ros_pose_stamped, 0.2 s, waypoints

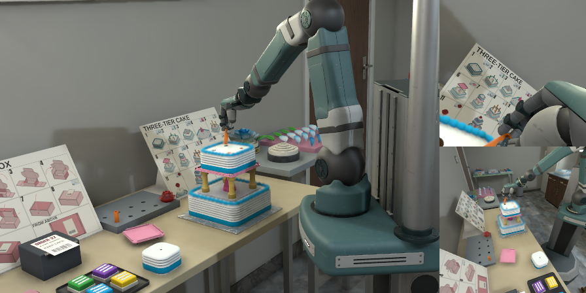R 315 -485 1044, 14 -30 -94, 42 -85 33, 5, tips 16 37 125, 24 56 126, 7 57 126. Base. Camera 332 1171 1413, 1 -97 -25, -100 1 -5
pose: {position: {x: 0.3149, y: -0.4854, z: 1.0439}, orientation: {x: 0.960, y: 0.224, z: 0.037, w: 0.165}}
gripper: {position: 0.0047}
thumb: {thumb_x: 0.0155, thumb_y: 0.0370, thumb_z: 0.1252}
index: {index_x: 0.0243, index_y: 0.0562, index_z: 0.1260}
middle: {middle_x: 0.0068, middle_y: 0.0572, middle_z: 0.1258}
base: {forward: 0.0000, left: 0.0000, turn_left: 0.000}

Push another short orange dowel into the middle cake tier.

pose: {position: {x: 0.3139, y: -0.4858, z: 1.0408}, orientation: {x: 0.961, y: 0.225, z: 0.035, w: 0.160}}
gripper: {position: 0.0000}
thumb: {thumb_x: 0.0154, thumb_y: 0.0452, thumb_z: 0.1229}
index: {index_x: 0.0232, index_y: 0.0520, index_z: 0.1247}
middle: {middle_x: 0.0065, middle_y: 0.0536, middle_z: 0.1243}
base: {forward: -0.0001, left: 0.0000, turn_left: 0.000}
